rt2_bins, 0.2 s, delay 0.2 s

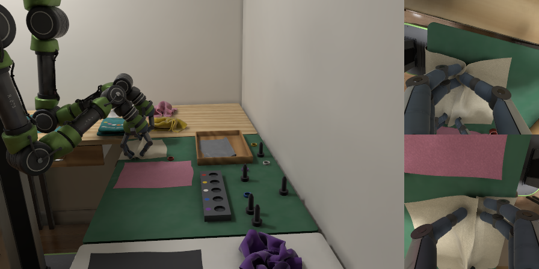R 390 73 15, -1 0 -100, -99 -12 1, 22, tips 0 -15 141, 12 27 145, -12 20 144. L 405 222 35, 0 0 -100, 99 14 0, 0, tips 0 -10 139, 12 -24 145, -12 -22 145. Base. Camera 590 -1149 509, 4 94 -33, 100 -5 -2

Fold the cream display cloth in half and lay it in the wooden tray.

0 128 128 128 128 128 128 205 128 131 128 128 128 128 128 126 128 128 128 128 128 128 128 255 128 128 128 128 128 128 128 128 128 128 128 128
